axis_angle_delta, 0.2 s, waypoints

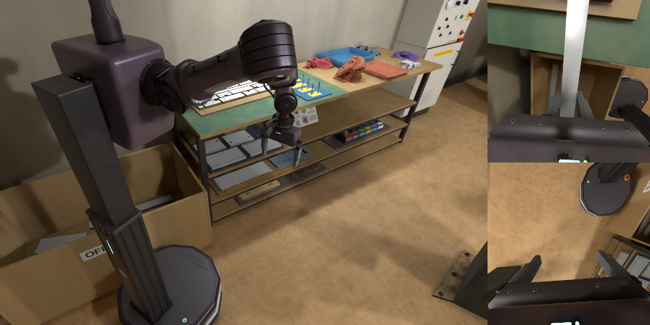R 300 -411 1077, 0 0 -100, 0 100 0, 110. L 578 488 917, 0 0 -100, -36 -93 0, 27. Base. Camera -390 -751 1635, 65 46 -61, 58 -82 0

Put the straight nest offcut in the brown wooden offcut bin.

right position: 0.1 0.0 0.0; rotation: 0.88 0.48 -0.02 0.1
left position: 0.1 0.0 0.0; rotation: 0.72 0.70 -0.02 0.1; gripper: 0.0
base: -2.4 1.5 0.0
